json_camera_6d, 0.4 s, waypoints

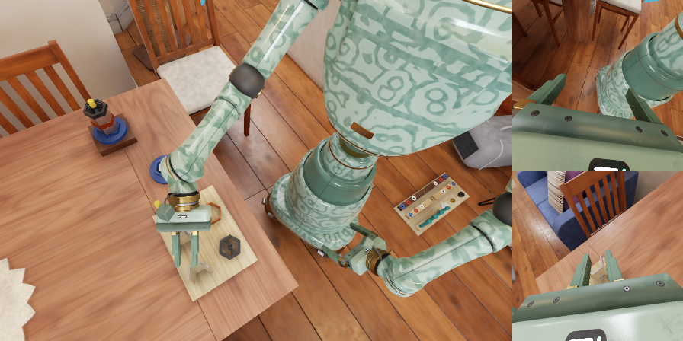R -155 200 615, 0 99 12, -100 1 -6, 26. L 257 206 844, -48 -25 84, 81 -50 32, 110. Base. Camera 1544, 5 -48 -88
{"right": {"position": [-0.155, 0.200, 0.615], "rotation": [0.056, 0.117, -0.992, -0.998, 0.011, -0.055], "gripper": 0.026}, "left": {"position": [0.257, 0.206, 0.844], "rotation": [-0.338, -0.830, -0.444, 0.808, -0.498, 0.316], "gripper": 0.110}, "base": [0.000, 0.000, 0.000]}

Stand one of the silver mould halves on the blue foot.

{"right": {"position": [-0.156, 0.207, 0.629], "rotation": [0.066, 0.113, -0.991, -0.998, 0.014, -0.065], "gripper": 0.026}, "left": {"position": [0.256, 0.215, 0.859], "rotation": [-0.337, -0.830, -0.444, 0.808, -0.498, 0.316], "gripper": 0.110}, "base": [0.000, 0.000, 0.000]}
